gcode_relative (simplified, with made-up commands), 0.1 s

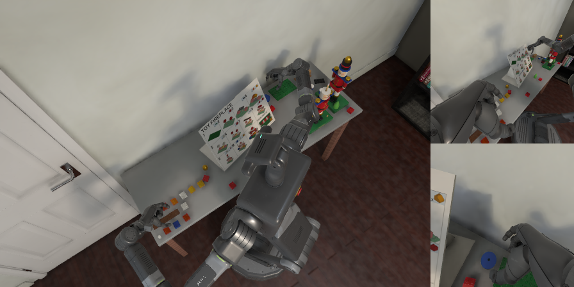R 306 -698 148, 13 37 -92, 94 -34 0, 47, tips 14 4 124, 15 89 123, 6 43 74, -10 40 65, -22 39 59. L 330 276 351, -48 -39 -79, -63 78 0, 41, tips 15 -8 125, 15 -85 126, 6 -43 74, -10 -40 66, -21 -39 59. Base. Camera -115 404 1684, 30 -35 -89, -85 -52 -8

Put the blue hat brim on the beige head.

T1 G91 G1 X3.8 Y0.5 Z-19.3 A-0.5 B0.2 C-2.2 S47.0
T2 G91 G1 X0.0 Y0.0 Z0.0 A0.0 B0.0 C0.0 S41.6
